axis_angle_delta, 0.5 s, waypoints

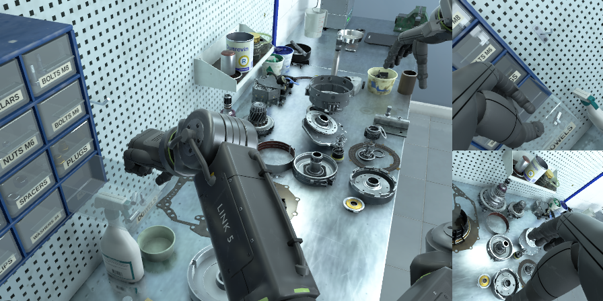R 448 8 540, 0 0 -100, 100 0 0, 81, tips 13 -10 103, 18 89 104, 3 90 105, -11 90 102, -24 88 86. L 368 541 504, 31 11 -94, -82 -47 -32, 5, tips 12 -27 104, 13 -52 105, 6 -37 62, -8 -34 56, -18 -33 50. Camera -138 622 909, 75 -30 -59, -37 -93 0

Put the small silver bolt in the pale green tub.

right position: 0.0 0.1 0.0
left position: 4.1 3.2 -1.2; rotation: -0.63 0.71 -0.32 35.8; gripper: 0.5; thumb: 0.0 0.0 0.0; index: 0.0 0.0 0.0; middle: 0.0 0.0 0.0; ring: 0.0 0.0 0.0; little: 0.0 0.0 0.0
